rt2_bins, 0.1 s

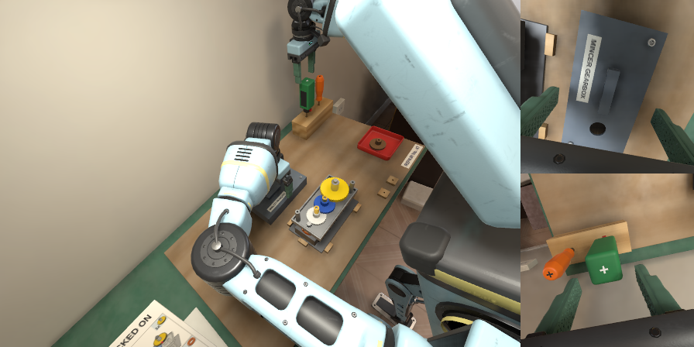R 658 -300 262, 0 0 -100, 0 100 0, 64. L 542 38 97, 0 0 -100, 100 0 0, 110. Base. Camera 209 320 706, 51 -37 -78, -74 -65 -17

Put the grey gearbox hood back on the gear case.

0 128 128 128 128 128 128 106 128 126 120 128 128 128 1 128 128 128
